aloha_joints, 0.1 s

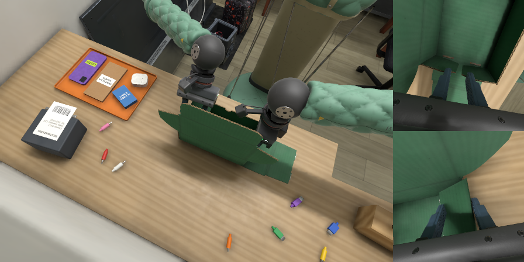R joints 37 41 -50 120 32 -83 49, 735 -149 68, 54 12 -84, 16 -99 -4, 48. L joints 89 34 -107 112 77 -74 -1, 690 54 76, 8 1 -100, -99 -15 -8, 28. Torso joints 740. Base. Camera 1015 1 677, -38 -17 -91, -52 85 6
[1.549, 0.596, -1.862, 1.953, 1.348, -1.288, -0.020, 0.26, 0.646, 0.718, -0.874, 2.094, 0.560, -1.448, 0.857, 0.44, 0.740, 0.000, 0.000, 0.000]

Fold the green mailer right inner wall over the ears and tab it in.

[1.540, 0.595, -1.867, 1.950, 1.344, -1.282, -0.021, 0.28, 0.641, 0.711, -0.899, 2.082, 0.505, -1.476, 0.868, 0.40, 0.739, 0.000, 0.000, 0.000]
